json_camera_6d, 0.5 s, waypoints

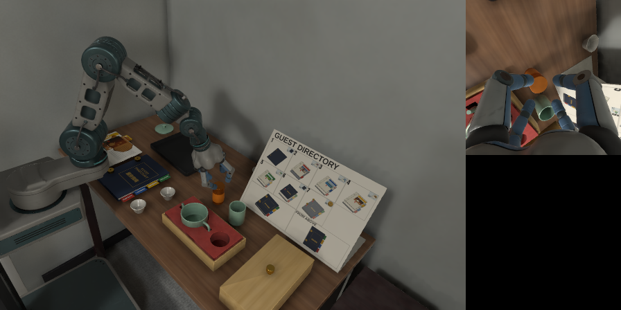R -53 79 1168, 28 69 67, 89 8 -46, 55, tips 0 -37 157, 37 0 157, 0 37 157, -37 0 157. Base. Camera 1651, 7 -81 -59
{"arm": {"position": [-0.053, 0.079, 1.168], "rotation": [0.368, -0.723, 0.584, 0.886, 0.081, -0.457], "gripper": 0.055, "thumb": [0.000, -0.037, 0.157], "index": [0.037, 0.000, 0.157], "middle": [0.000, 0.037, 0.157], "ring": [-0.037, 0.000, 0.157]}, "base": [0.000, 0.000, 0.000]}

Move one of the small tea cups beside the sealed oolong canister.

{"arm": {"position": [-0.015, 0.036, 1.200], "rotation": [0.233, -0.755, 0.613, 0.888, -0.093, -0.451], "gripper": 0.040, "thumb": [0.000, -0.030, 0.157], "index": [0.029, 0.000, 0.158], "middle": [0.000, 0.029, 0.157], "ring": [-0.029, 0.000, 0.158]}, "base": [0.000, 0.000, 0.000]}
